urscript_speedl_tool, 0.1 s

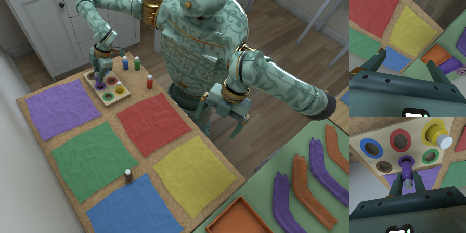R -264 766 658, -26 94 -22, 63 0 -78, 28. L 186 552 321, -11 98 -18, 86 0 -52, 110. Base. Camera 1636, 9 85 52, 99 -11 0

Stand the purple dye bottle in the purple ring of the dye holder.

speedl(in_tool([0.025, -0.002, 0.061, 0.00, 0.00, 0.00]), a=5) # right
rq_move(199) # right
speedl(in_tool([0.000, 0.000, 0.000, 0.00, 0.00, 0.00]), a=5) # left
rq_move(0) # left
set_base([0.000, 0.000, 0.00])
